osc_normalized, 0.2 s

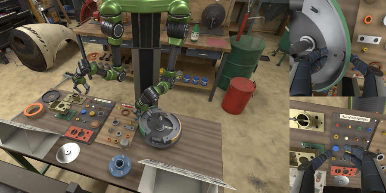R 306 -456 171, 0 0 -100, 1 100 0, 27, tips 0 -23 145, 12 22 147, -12 22 147. L 486 10 110, 2 10 -99, -23 -97 -10, 46, tips 0 32 144, 12 -30 146, -12 -32 146. Base. Camera 1226 71 998, -73 -5 -68, -6 100 -1

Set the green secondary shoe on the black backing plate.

[0.000, 0.000, 0.000, 0.000, 0.000, 0.000, 0.56, 0.000, 0.000, 0.000, 0.000, 0.000, 0.000, 0.000, 0.000, 0.000, -0.004, 0.003, -0.003, 0.007, 0.004, -0.002, 0.51, 0.000, 0.000, 0.000, 0.000, 0.000, 0.000, 0.000, 0.000, 0.000, 0.000, 0.000, 0.000]
